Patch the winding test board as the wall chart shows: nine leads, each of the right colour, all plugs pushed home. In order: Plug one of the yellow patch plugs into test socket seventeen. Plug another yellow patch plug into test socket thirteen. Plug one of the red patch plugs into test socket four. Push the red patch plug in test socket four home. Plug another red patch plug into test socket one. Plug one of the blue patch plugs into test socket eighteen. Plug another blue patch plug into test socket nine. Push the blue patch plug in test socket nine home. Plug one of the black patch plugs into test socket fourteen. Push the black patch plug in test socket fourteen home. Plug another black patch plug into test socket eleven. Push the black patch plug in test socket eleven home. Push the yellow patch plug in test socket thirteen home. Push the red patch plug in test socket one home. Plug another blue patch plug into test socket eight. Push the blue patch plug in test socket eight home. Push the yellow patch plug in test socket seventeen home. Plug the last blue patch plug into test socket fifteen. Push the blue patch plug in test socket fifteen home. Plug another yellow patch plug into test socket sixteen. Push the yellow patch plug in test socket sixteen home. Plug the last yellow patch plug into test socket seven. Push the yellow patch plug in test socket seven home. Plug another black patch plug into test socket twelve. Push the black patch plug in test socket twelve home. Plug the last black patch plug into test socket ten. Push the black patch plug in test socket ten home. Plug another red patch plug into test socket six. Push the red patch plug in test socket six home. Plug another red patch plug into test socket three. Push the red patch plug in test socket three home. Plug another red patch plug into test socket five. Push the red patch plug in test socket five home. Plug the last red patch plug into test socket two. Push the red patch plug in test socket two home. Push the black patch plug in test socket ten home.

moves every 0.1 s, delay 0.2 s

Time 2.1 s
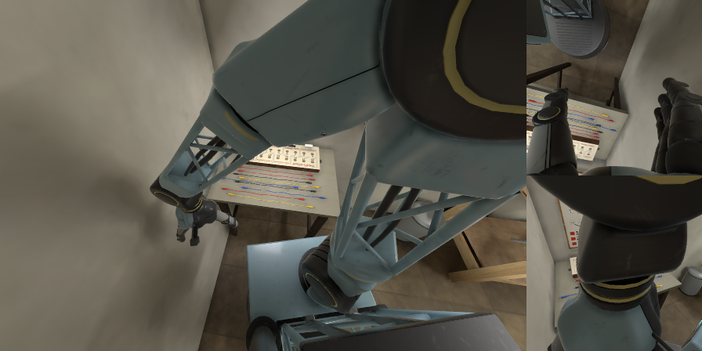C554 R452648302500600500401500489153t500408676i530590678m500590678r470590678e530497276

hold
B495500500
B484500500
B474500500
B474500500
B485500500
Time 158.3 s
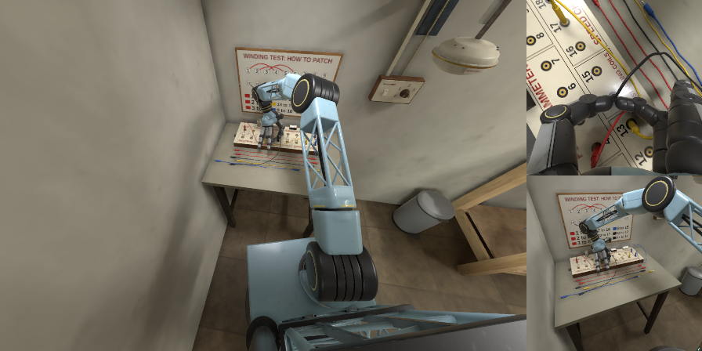C554 R522681450535586463430497429004t500485658i530606671m500512660r470625657e541572380

hold
R500503499t500497500i500518486m500504500r500500499
R500500499t500493500i500520484m500509500
Rt500492501m500510501r500502498
Rt500494500i500508493m500509501r500503497
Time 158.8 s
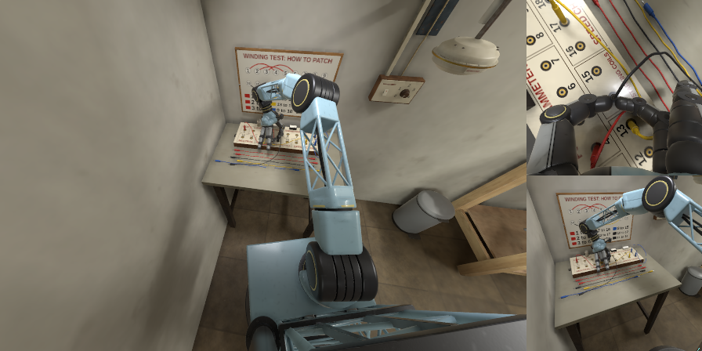C554 R522681449535586463430497429007t500483657i530617663m500513659r470622659e541571379

Rt500499500i500504496m500502501r500504496
R500499500m500499500r500506494
R501496499500500504500m500498500r500505494
R501492499501500508500i500504496r500505494
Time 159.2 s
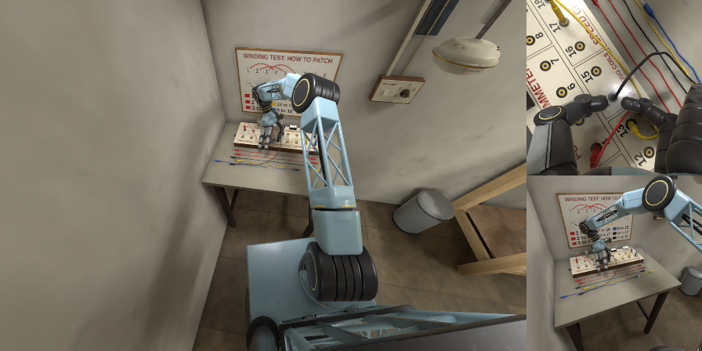C554 R522681449534586463430497429018t500479658i530622659m500520660r470623659e541571379

R503490498502501509500i500503497m500499500r500503497
R502490498501501510500r500502498
R501490498501501510500
R502492499501501509500
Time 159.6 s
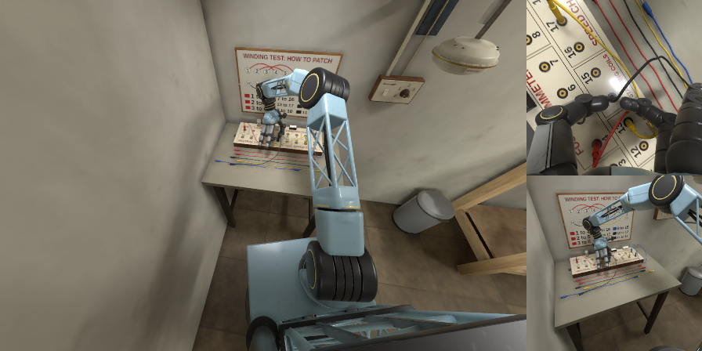C554 R523677448523590464430489429017t500479658i530621660m500519660r470622659e549565377

R501494499i500503497
R501498499500500502500
hold
R500500500i500503497
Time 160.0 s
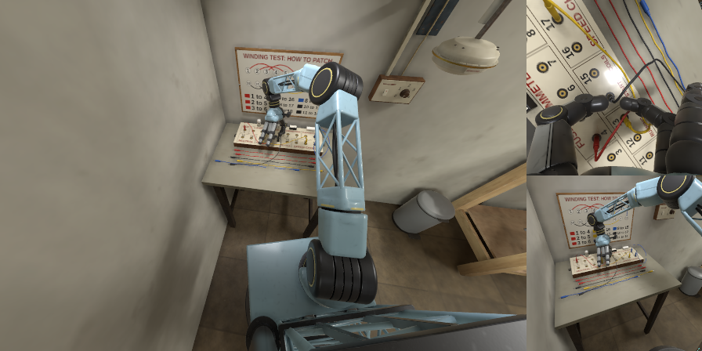C554 R523675448515592465431484429017t500479658i530620661m500519660r470621660e554562375

Rt500502500i500505496m500498500
Rt500505500m500495500
hold
Rt500504500m500495500
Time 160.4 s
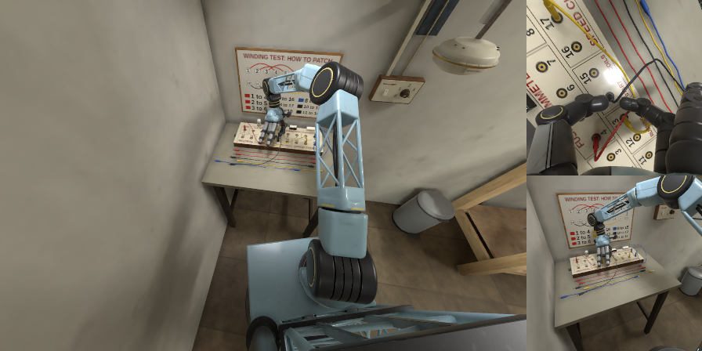C554 R523675448515592465431484429013t500481658i530621660m500517660r470621660e554563375

Rt500504500m500495500
Rt500504500m500495500
Rt500499500m500495500
Rm500495500
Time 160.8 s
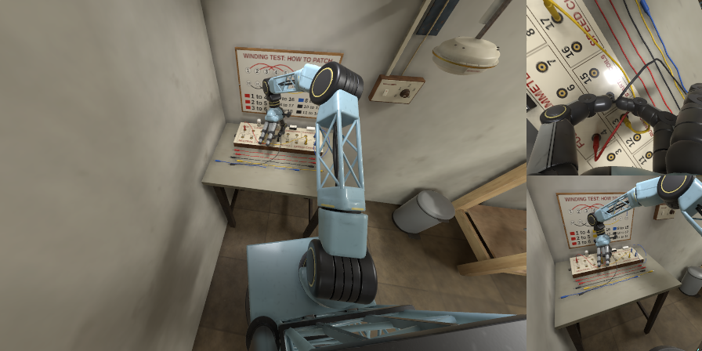C554 R523675448515592465431484429003t500485658i530623659m500511660r470621660e554563375

Rm500495500
Rm500495500
Rt500505498i500501499m500495497r500502498
Ri500499501r500501499
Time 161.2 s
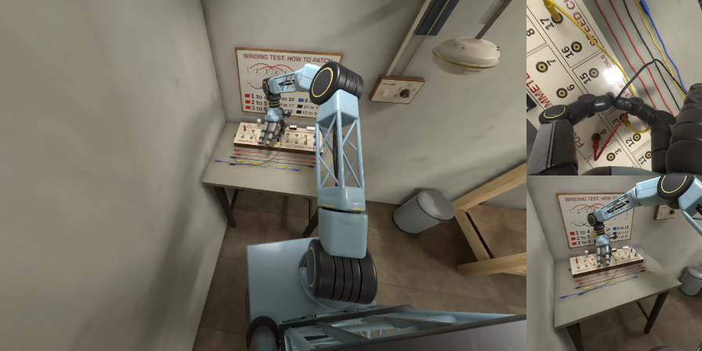C554 R523675448515592465431484429001t500483658i530623659m500507661r470621660e554562375

Ri500498501r500500499
R500501500m500495497r500500499
Ri500499501r500501499
R500503500i500497503
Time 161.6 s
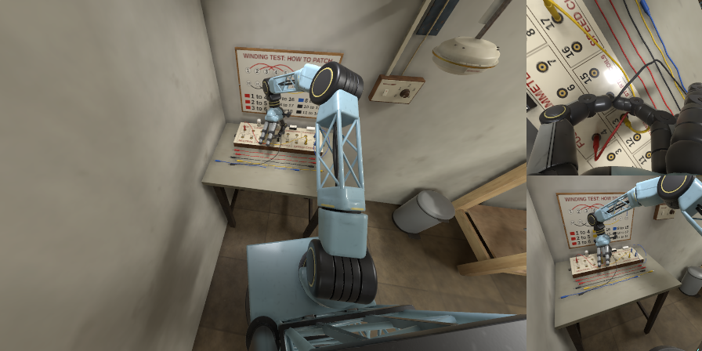C554 R523675448515592465431484429000t500484658i530620661m500507660r470616664e554563375

R500506500
R500508500i500499500
R500510499
R500511499
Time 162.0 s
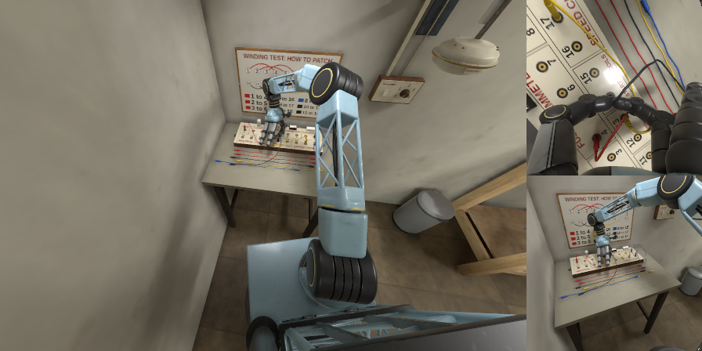C554 R523676449515592465431485429001t500484658i530617664m500508660r470616664e554563376

R499512499t500505499i500503498m500492497r500502498
Rt500505499i500503497m500490496
hold
Rt500506499i500502498m500488496r500503498
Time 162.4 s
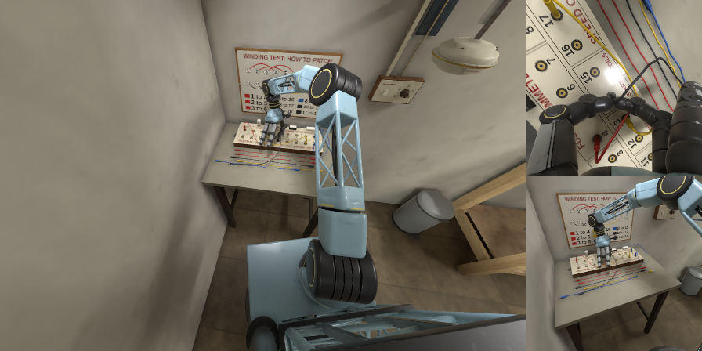C554 R523677449515593465431485429001t500485656i530615665m500510659r470614666e553564376

R500510498
Rt500507498i500504497m500487494r500503498
hold
Rt500508498i500503498m500485494r500499500
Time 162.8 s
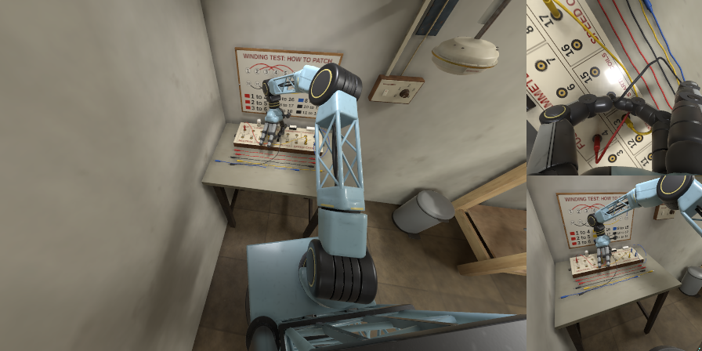C554 R523676449515593465431485429001t500485656i530613667m500510659r470616665e553564376

Ri500503498r500499500
R500505498t500504499i500504497m500491496r500502498
R500500498t500497501i500505496m500502499r500507494
R500500498t500493502i500505496m500510500r500509493
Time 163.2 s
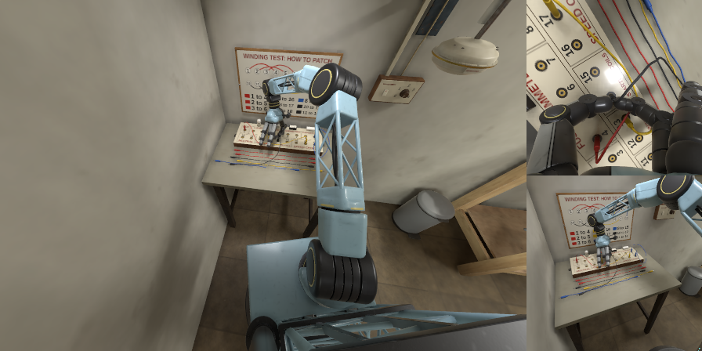C554 R523676449515593465431485429001t500485656i530616665m500509660r470615665e554563376

R500500498t500492502i500505496m500512501r500507494
Rt500492502i500505495m500510501
R500499500501500500500t500496501i500505496m500504501
R500492502504500496500t500499500i500505496m500501500r500501499
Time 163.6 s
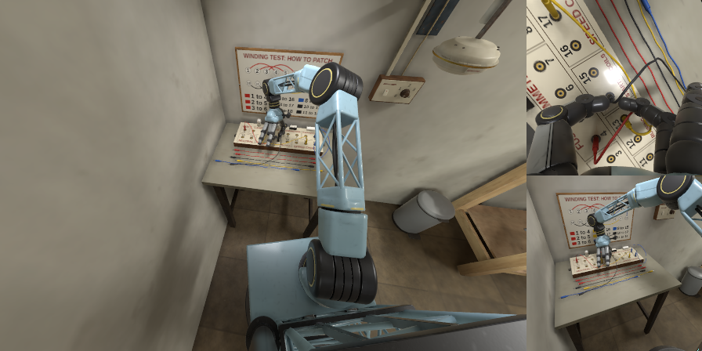C554 R523676448515592465431485429020t500477658i530621661m500520660r470624657e554563376

R500484503508500492500i500503497
R499476505512500488500i500503497
R500470507515500487500
R504458512516500492500i500501499
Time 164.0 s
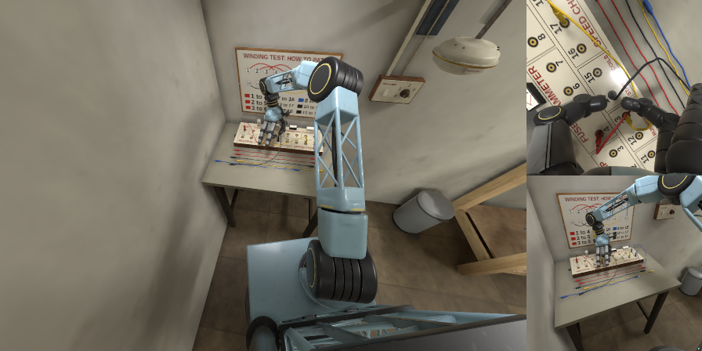C554 R523669450527594478430503429021t500477658i530624657m500521660r470624657e549555371

R506447514516498498500
R499442507515494503500
R483448496513489506500e511457462
R462471478506483507500
